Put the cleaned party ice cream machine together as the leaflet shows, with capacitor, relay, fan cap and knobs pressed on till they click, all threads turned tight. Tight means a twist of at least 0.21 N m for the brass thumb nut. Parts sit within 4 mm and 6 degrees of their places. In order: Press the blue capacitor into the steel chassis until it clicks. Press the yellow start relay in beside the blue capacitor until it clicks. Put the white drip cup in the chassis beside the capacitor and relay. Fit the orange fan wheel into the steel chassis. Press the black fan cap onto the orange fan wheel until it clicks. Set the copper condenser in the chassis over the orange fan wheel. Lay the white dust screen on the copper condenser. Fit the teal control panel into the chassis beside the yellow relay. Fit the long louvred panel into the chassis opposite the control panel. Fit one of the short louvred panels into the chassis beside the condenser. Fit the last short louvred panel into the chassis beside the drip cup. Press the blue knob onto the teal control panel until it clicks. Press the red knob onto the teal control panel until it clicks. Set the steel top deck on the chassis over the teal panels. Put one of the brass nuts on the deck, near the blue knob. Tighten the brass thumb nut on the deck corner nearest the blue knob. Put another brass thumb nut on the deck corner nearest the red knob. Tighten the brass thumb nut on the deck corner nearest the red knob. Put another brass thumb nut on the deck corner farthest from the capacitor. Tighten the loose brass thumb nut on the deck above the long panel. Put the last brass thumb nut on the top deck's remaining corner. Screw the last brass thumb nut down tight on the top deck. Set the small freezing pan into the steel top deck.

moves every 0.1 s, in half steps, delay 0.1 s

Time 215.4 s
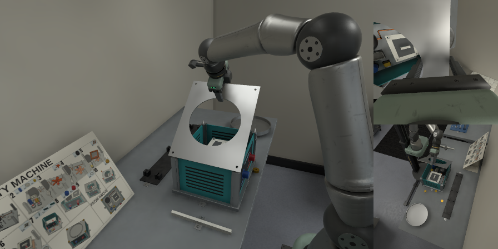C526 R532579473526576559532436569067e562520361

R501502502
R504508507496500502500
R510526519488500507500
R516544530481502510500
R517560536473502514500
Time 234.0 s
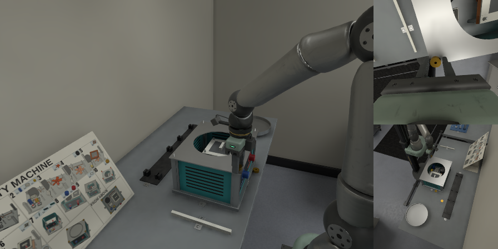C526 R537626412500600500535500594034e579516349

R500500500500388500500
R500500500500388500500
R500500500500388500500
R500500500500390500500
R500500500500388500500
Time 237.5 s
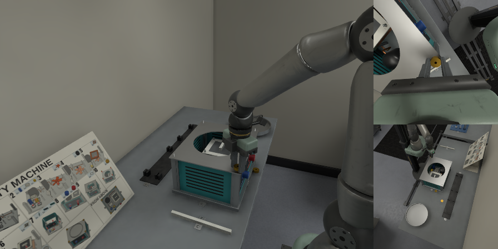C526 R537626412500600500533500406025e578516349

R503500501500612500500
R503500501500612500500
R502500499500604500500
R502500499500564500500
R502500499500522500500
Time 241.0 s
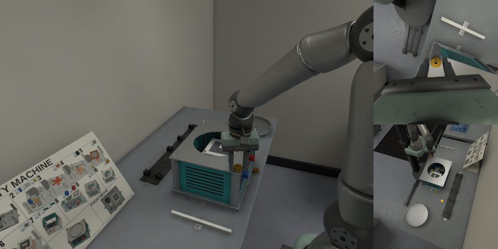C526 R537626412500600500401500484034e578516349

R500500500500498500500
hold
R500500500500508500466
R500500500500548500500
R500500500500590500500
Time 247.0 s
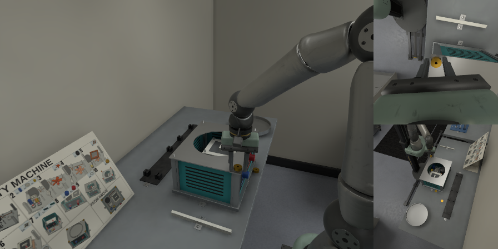C526 R537626412500600500400500509034e578516350

hold
R500500500501498502500
hold
R500500500500500500500
R500500500500508500466
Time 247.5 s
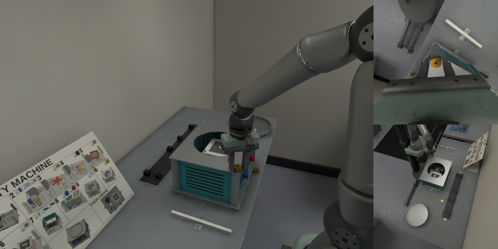C526 R537626412499600500402499481034e578516350

R500500500500548500500
R502500499500590500500
R502500499499608498500
R502500499499612498500
R502500499500612500500
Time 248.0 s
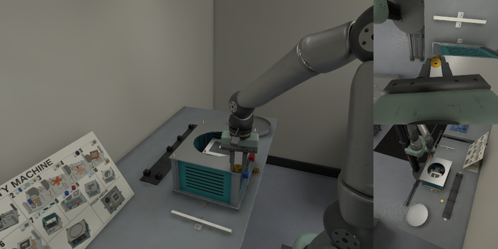C526 R537626412500600500412500547025e578516349

R502500499500612500500
R502500499500612500500
R502500499500614500500
R502500499500612500500
R502500499500612500500
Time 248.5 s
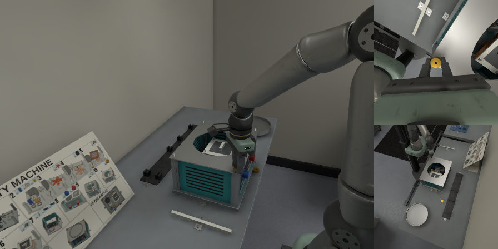C526 R537626412500600500500500600025e578516349

R502500499500612500500
R502500499500612500500
R502500499500612500500
R502500499500612500500
R502500499500612500500
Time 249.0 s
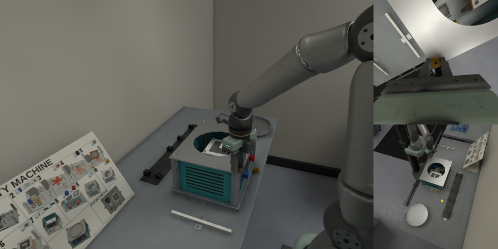C526 R537626412500600500588500548025e578516350

R502500499500612500500
R502500499500612500500
R502500499500612500500
R502500499500612500500
R502500499500612500500
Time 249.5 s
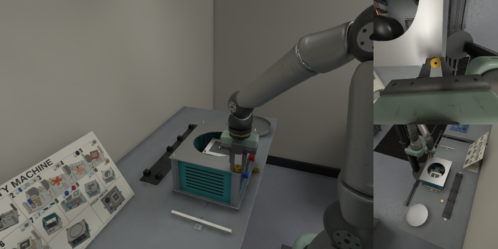C526 R537626412500600500584500445025e578516350

R502500499500612500500
R502500499500614500500
R502500499500612500500
R502500499500612500500
R500500500500612500500
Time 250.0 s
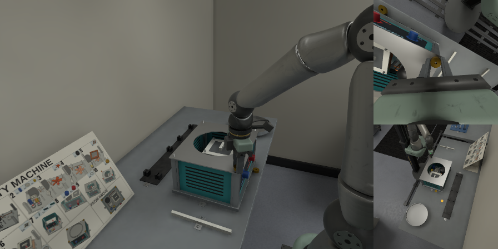C526 R537626412500600500502500400025e578516350

R500500500500604500500
R500500500500564500500
R500500500500522500500
hold
hold
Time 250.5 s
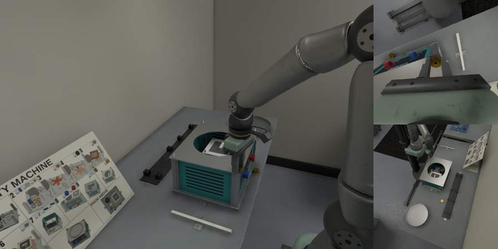C526 R537626412500600500435500424025e578516350

hold
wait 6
Re508500503
hold
hold
hold
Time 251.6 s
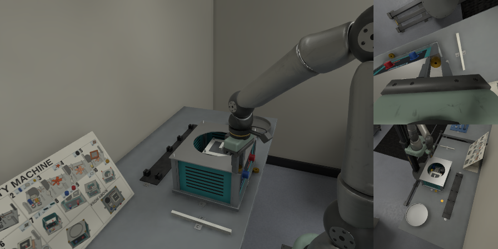C526 R537626412500600500435500424025e578516350

hold
hold
Re509500504
hold
hold
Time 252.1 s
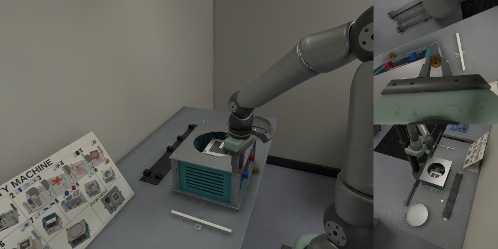C526 R537626412500600500435500424025e579516350

hold
Re507498505
hold
R502500499500474500510
R500500500500428500509
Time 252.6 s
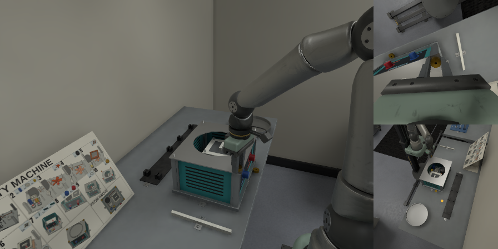C526 R537626412500600500437500422030e580516351

R500500500500398500500e506500503
R500500500500390500500
R503500501500388500500
R499500498500388500500
R500500500500388500500
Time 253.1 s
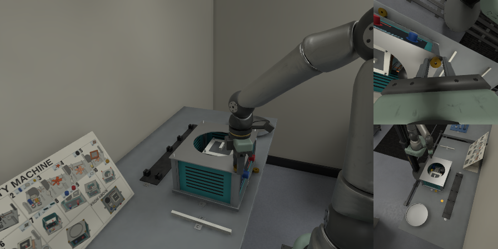C526 R537626412500600500530500405034e581516352

R500500500500388500500
R500500500500388500500e508500507
R500500500500388500500
R501500502500388500500
R500500500500388500500
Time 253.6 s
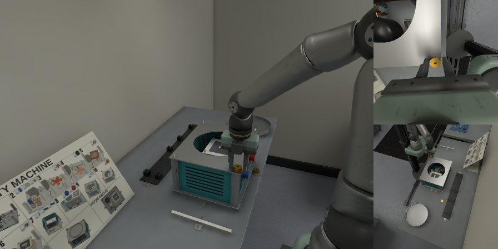C526 R537626412500600500596500471034e582516352

R500500500500388500500
R500500500499388498500
R500500500499388498500e514502509
R500500500500390500500
R500500500500390500500e523502513
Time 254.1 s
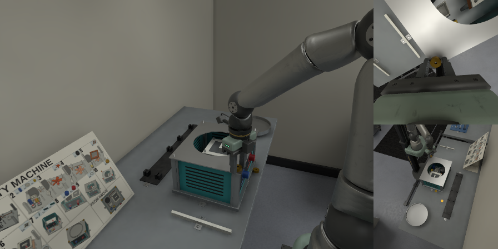C526 R537627412500600500562500578034e584516354

R500500500500388500500
R503500501500388500500e551508536
R499500498500388500500
R500500500500390500500
R500500500500388500500
